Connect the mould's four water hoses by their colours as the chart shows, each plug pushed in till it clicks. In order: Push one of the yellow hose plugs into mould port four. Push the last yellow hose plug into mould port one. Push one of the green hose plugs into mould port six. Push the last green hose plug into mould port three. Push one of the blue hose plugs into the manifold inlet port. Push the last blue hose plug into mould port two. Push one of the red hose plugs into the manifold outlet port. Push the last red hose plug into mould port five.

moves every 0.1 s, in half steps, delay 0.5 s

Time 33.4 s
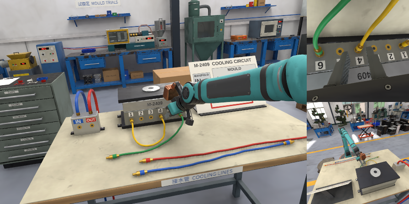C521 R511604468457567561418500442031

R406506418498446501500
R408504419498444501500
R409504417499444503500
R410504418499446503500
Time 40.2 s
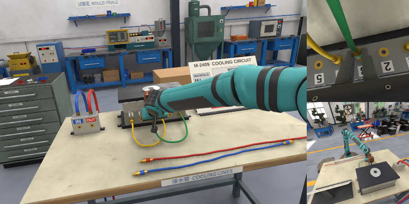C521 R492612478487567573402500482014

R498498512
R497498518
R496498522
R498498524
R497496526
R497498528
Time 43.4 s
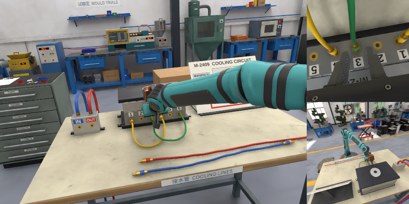C521 R491605474478567571405500470030

R501504386499446502500
R502504385499446502500
R503504384499446501500
R502506382500446503500
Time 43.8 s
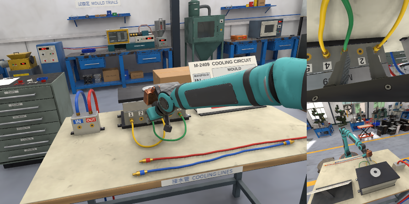C521 R492604455457567561418500442030

R504506382500446503500
R504506381498444501500
R506506381498444501500
R506504383498446501500
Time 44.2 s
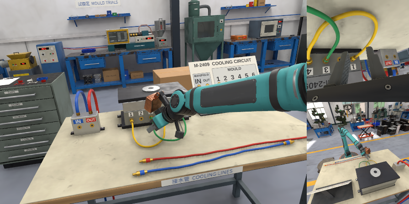C521 R492605440444567549435500424030

R507506385498448501500
R506504398498454501500
R506504417498462500500
R506502444498472500500
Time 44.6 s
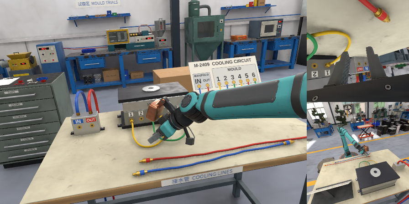C521 R492606422432567531458500409030

R503500468
hold
hold
hold
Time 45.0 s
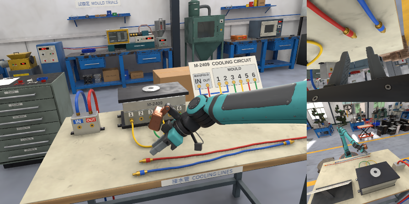C521 R493607405426567512485500401030

hold
hold
hold
R500500498
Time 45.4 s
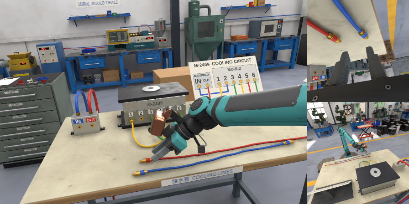C521 R493608398425567502497500400030

hold
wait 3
R490508496
R476518493500500500503
R458532489500498500500
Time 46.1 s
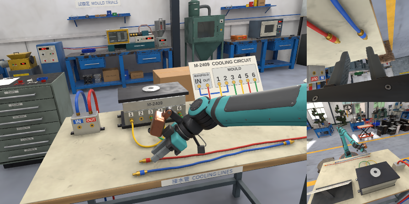C521 R493608398425567502497499400030

R450540486500498500503
R447544484
R454546485502498500500
R468544489
R480540494
R492526496
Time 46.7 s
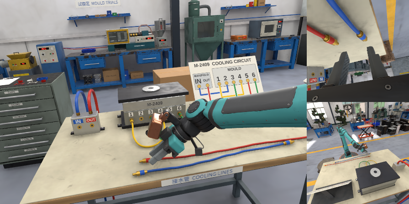C521 R490610397426567502497499400033

hold
hold
R502500498500500500466
hold
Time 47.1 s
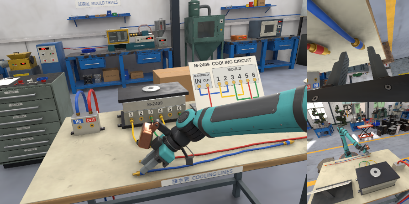C521 R483618395426567501498500400035

hold
hold
hold
hold
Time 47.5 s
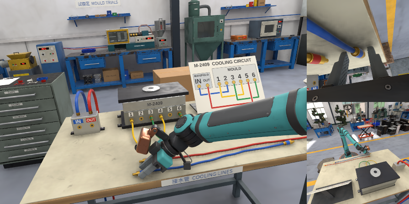C521 R481621395426567501498500400035

R492482506500504500500
R480462516500510500500
R463432531500520500500
R445410544500528500500
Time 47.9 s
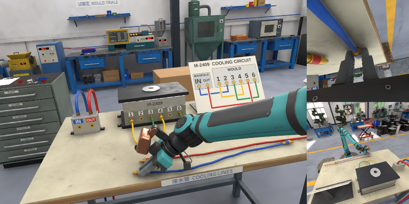C521 R481621395426567501498500400015

R427404558500536502500
R412412571500544502500
R400436579500548502500
R395460585502552502500
R393480585502552501500
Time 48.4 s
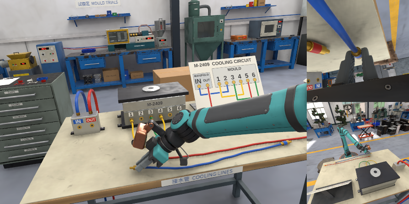C521 R477614398426567507491500400015

R392490586503554501500
R393494585503552501500
R394496583503552501500
R395498585504552502500
